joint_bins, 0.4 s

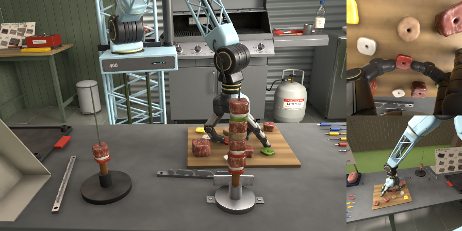R joints -27 47 9 99 -11 34 -42, 632 379 820, 0 1 -100, 11 99 1, 29, tips 0 -29 158, 30 113 166, 0 23 160, -30 114 166. Torso joints 502. Base. Camera 1487 181 1278, -92 1 -38, 3 100 -5

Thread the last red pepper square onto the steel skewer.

135 116 130 130 130 137 125 24 128 128 128 128 121 132 128 128 128 128 122 131 128 128 128 128
